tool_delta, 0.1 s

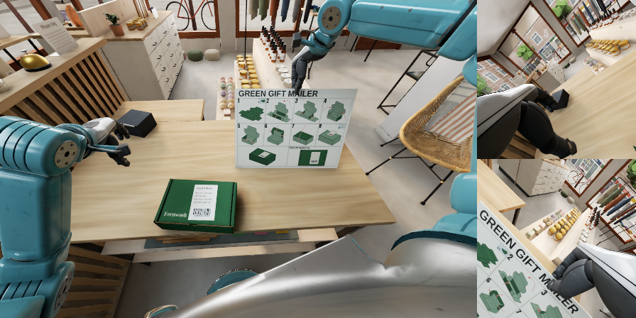R 195 271 529, 1 98 -17, -8 17 98, 0, tips 14 39 124, 17 52 125, 2 51 125. L -311 318 298, -8 97 24, 32 26 -91, 72, tips 15 -3 124, 21 -91 125, 4 -91 126. Base. Head -19 51. Camera 1357, 0 77 63, 100 0 0

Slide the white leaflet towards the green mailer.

R509475504500500499500t504522491i502485493m503491495 L500500500500500500501t500499500i500500500m500500500 B500500500
